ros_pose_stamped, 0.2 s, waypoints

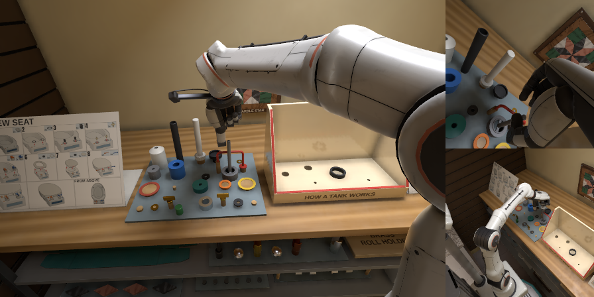R 610 229 164, 2 -7 -100, 100 5 2, 17, tips 24 39 155, 25 92 157, 9 62 105, -14 57 94, -31 56 85. Base. Camera -14 215 531, 84 1 -54, -2 -100 -5
pose: {position: {x: 0.6099, y: 0.2285, z: 0.1635}, orientation: {x: 0.688, y: 0.725, z: -0.015, w: 0.031}}
gripper: {position: 0.0169}
thumb: {thumb_x: 0.0240, thumb_y: 0.0388, thumb_z: 0.1547}
index: {index_x: 0.0245, index_y: 0.0920, index_z: 0.1566}
middle: {middle_x: 0.0091, middle_y: 0.0620, middle_z: 0.1053}
ring: {ring_x: -0.0139, ring_y: 0.0572, ring_z: 0.0938}
little: {little_x: -0.0306, little_y: 0.0555, little_z: 0.0848}
base: {forward: 0.0000, left: 0.0000, turn_left: 0.000}

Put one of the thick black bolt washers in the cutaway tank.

pose: {position: {x: 0.6092, y: 0.2338, z: 0.1570}, orientation: {x: 0.677, y: 0.735, z: -0.019, w: 0.040}}
gripper: {position: 0.0178}
thumb: {thumb_x: 0.0238, thumb_y: 0.0378, thumb_z: 0.1540}
index: {index_x: 0.0245, index_y: 0.0900, index_z: 0.1561}
middle: {middle_x: 0.0091, middle_y: 0.0620, middle_z: 0.1043}
ring: {ring_x: -0.0139, ring_y: 0.0572, ring_z: 0.0928}
little: {little_x: -0.0296, little_y: 0.0555, little_z: 0.0838}
base: {forward: 0.0001, left: 0.0000, turn_left: 0.000}
